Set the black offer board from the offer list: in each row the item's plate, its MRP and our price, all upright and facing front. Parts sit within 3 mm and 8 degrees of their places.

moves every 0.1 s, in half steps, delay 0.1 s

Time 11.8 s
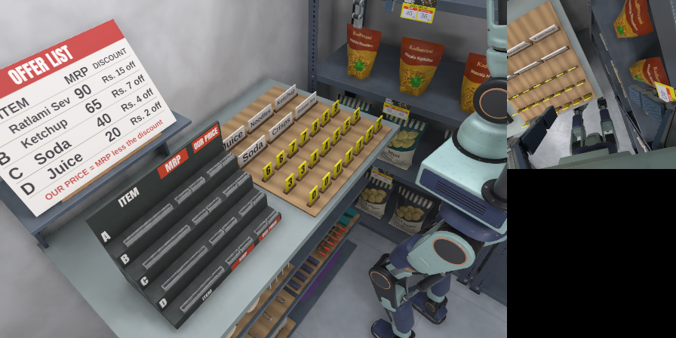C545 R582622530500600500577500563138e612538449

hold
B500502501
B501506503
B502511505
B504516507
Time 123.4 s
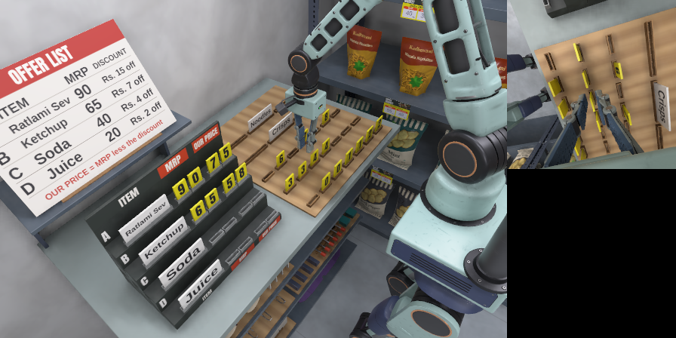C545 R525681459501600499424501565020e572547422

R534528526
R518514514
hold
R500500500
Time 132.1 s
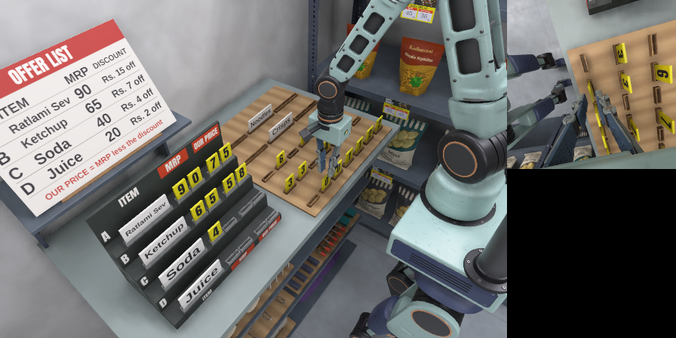C545 R537686437500600500424500565020e576541413

R501548497499502498500
R499548498
R499534498500500500480
R502518499
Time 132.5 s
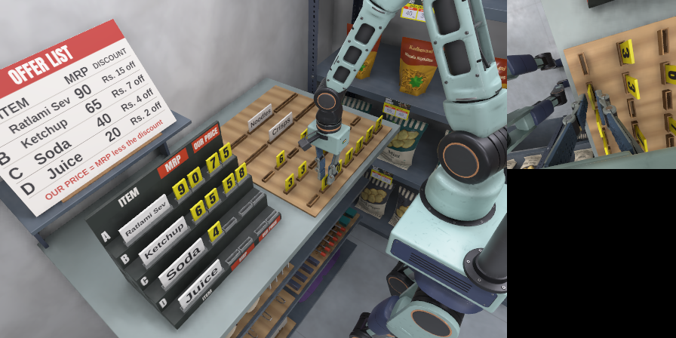C545 R537694437501600499424502565020e571545419

R500506500
hold
R500500500
hold
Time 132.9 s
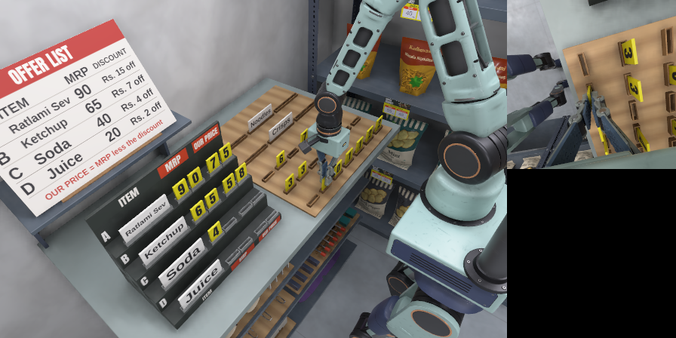C545 R537696437501600499424501565004e569546420

R500500500
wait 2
R500460500
R497420499
R485414487
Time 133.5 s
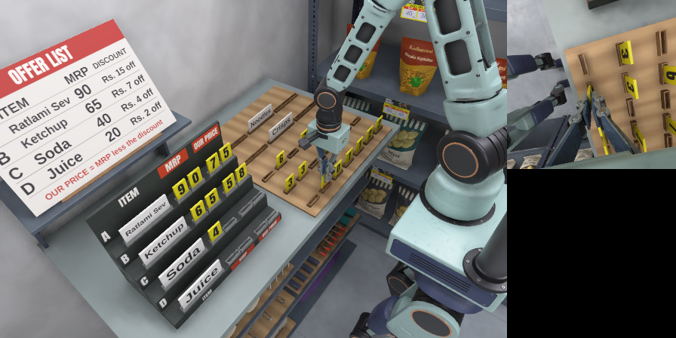C545 R536687437501600500424501565004e575542414

R464428475500500500500
R441444464
R423454454
R415466445
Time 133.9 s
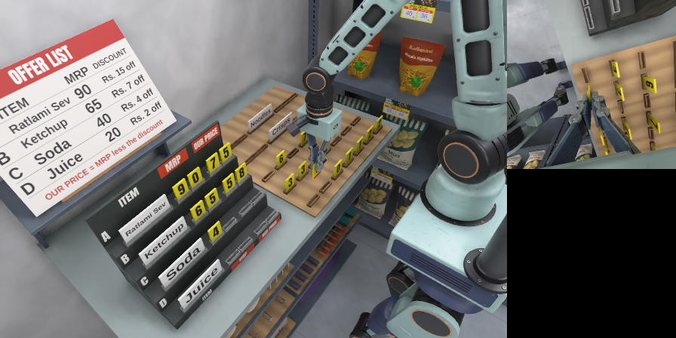C545 R524674429501600500424501565004e577538405

R411474442
R407478442
R407480442
R407486442
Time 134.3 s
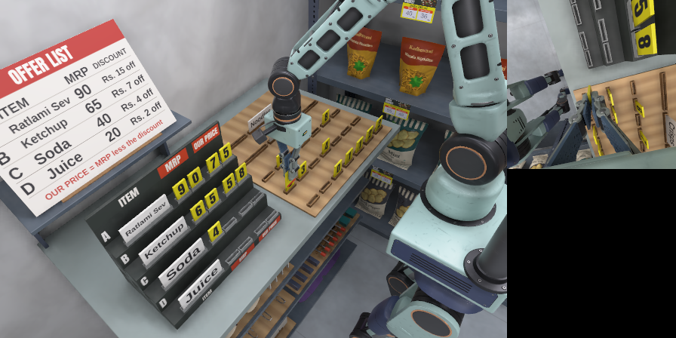C545 R504668417501600500424501565004e568541404

R408490441
R406492440
R407494442
R412500444
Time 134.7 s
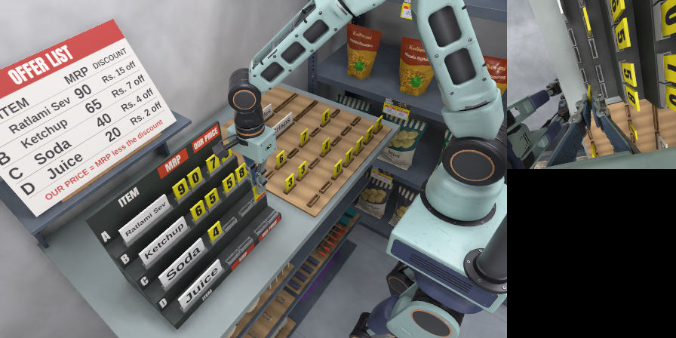C545 R484667404502600500424501565004e555547404

R419504450
R433512461
R451516470
R475512485
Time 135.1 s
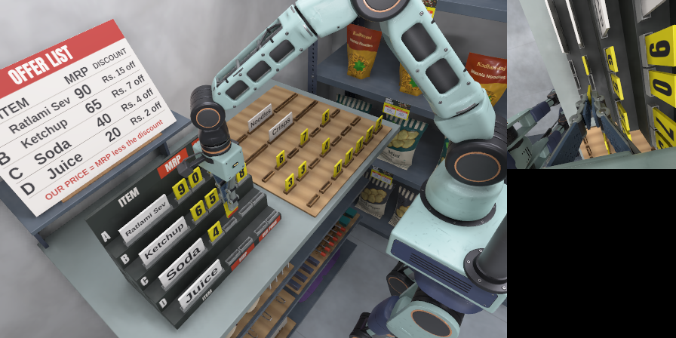C545 R468669395502600500424501565004e543554403

hold
R500498500
hold
R500504500
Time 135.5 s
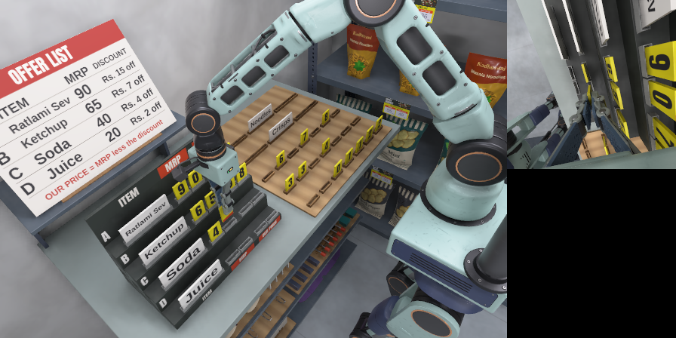C545 R468669394501600500424500565004e542555403

R500522500
R500538500
R499540498
R500530500
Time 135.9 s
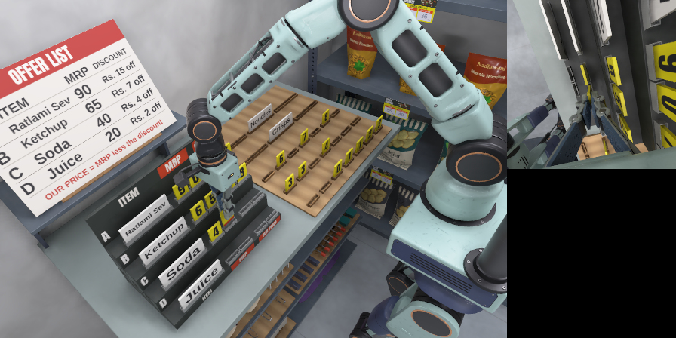C545 R467676394501600500424501565004e539557403

R503518501
R500512500498500501514
R500506500
hold
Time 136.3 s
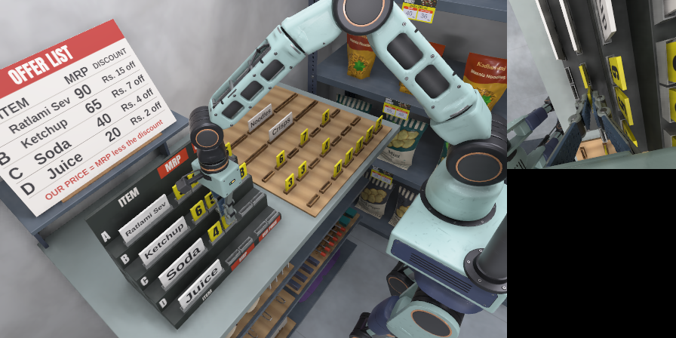C545 R468679394501600499424501565017e538558404

hold
hold
hold
hold
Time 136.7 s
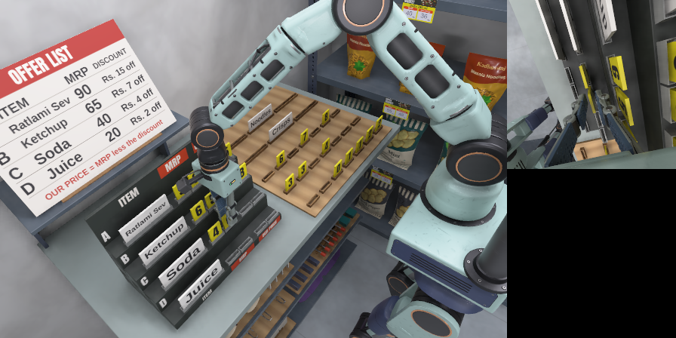C545 R468679394501600499424501565020e538558404

R500476500
R504452503
R518448514
R532458527
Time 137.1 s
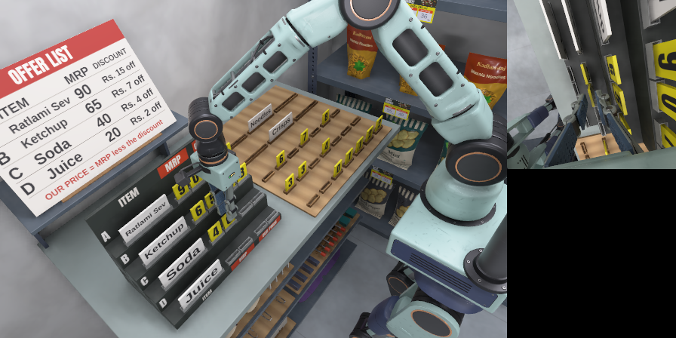C545 R469671395500600500424501565020e543554404

R546476542
R556494553
R562510562502500499500
R565522569
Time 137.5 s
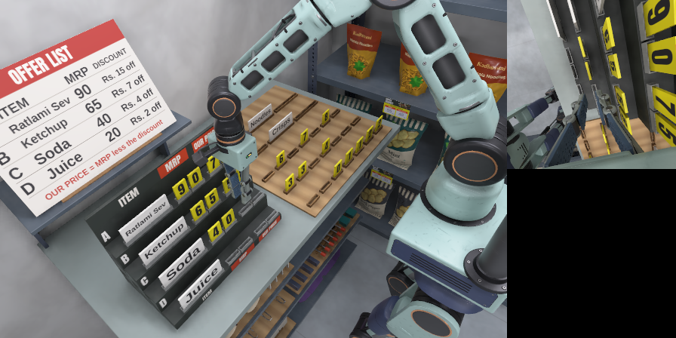C545 R481669406500600500424500565020e553548406

R566530575
R567536577
R567538577
R563538574
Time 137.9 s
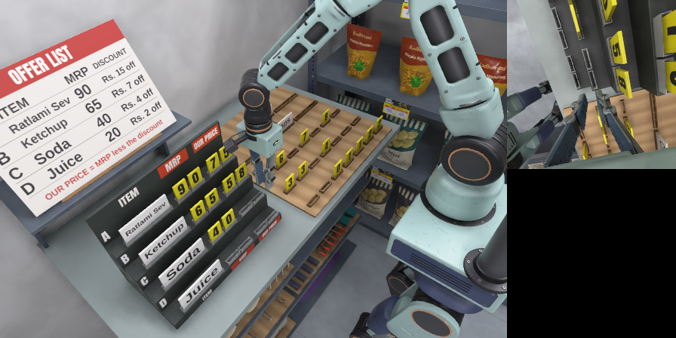C545 R496676423500600500424500565020e560547412

R558538568
R552536560
R543532549
R531524538
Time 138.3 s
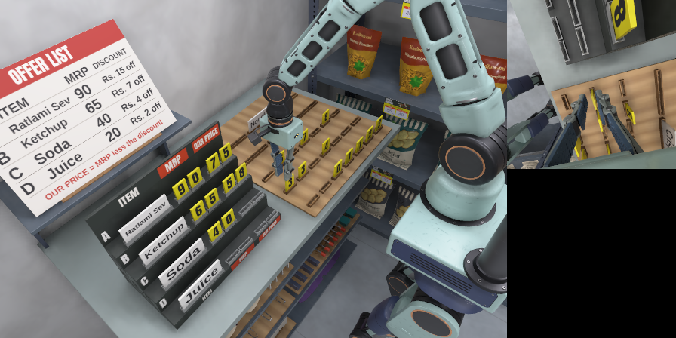C545 R508684436500600500424501565020e563548419

R516514521
hold
R500500500
hold
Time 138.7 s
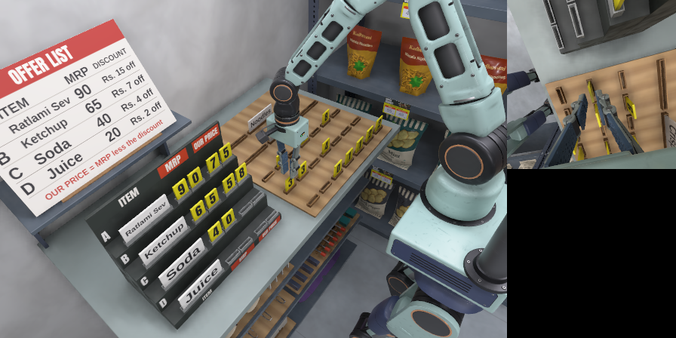C545 R510686439501600500424500565020e563549420

hold
hold
R501524497
R501546497
R500546500
